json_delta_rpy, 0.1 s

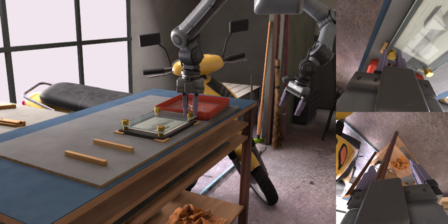R -67 -121 832, 30 0 -95, -73 65 -23, 94. L 248 423 918, 0 0 -100, 98 18 0, 25. Base. Camera -167 1670 1260, 36 -90 -25, -93 -37 0

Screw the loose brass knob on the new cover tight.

{"left": {"grip": 0.40}}
